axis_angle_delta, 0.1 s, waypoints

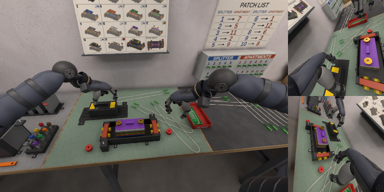R 411 -284 140, 0 0 -100, 83 55 0, 42, tips 15 19 124, 23 76 125, 6 75 126, -9 41 66, -21 39 60. L 592 -6 137, 0 0 -100, -40 92 1, 82, tips 15 2 124, 23 -95 125, 7 -95 125, -10 -41 66, -21 -39 59. Base. Head -20 39. Camera 130 -30 518, 73 -27 -62, -35 -94 0

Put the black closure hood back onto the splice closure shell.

right position: -0.4 -1.5 0.0; rotation: -0.01 -0.04 1.00 8.1; gripper: 4.1; thumb: 0.0 0.0 0.1; index: 0.0 0.0 0.0; middle: 0.0 0.0 0.0; ring: 0.0 0.0 0.0; little: 0.0 0.0 0.0
left position: 5.5 1.7 -0.5; rotation: -0.01 -0.01 1.00 37.0; gripper: 8.2; thumb: 0.0 -0.1 0.0; index: 0.0 0.0 0.0; middle: 0.0 0.0 0.0; ring: 0.0 0.0 0.0; little: 0.0 0.0 -0.1
base: 0.0 0.0 0.0
head: 0.3 0.0
